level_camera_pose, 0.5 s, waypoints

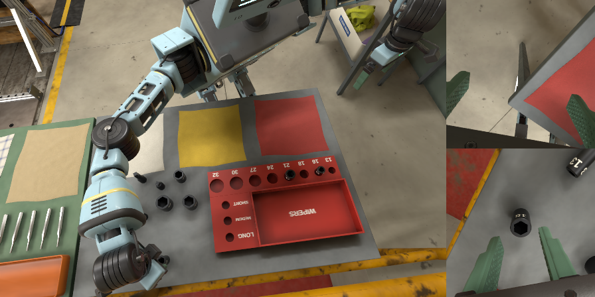R -224 686 -30, 1 100 0, -79 1 62, 41. L 437 573 498, 0 100 0, -84 0 -55, 110. Base. Camera 775, -5 91 41, 100 6 0
R444671242501600500421501562041 L609643375500600500416500445110 B500500500

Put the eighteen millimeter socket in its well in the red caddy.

R444679243502600500438501578041
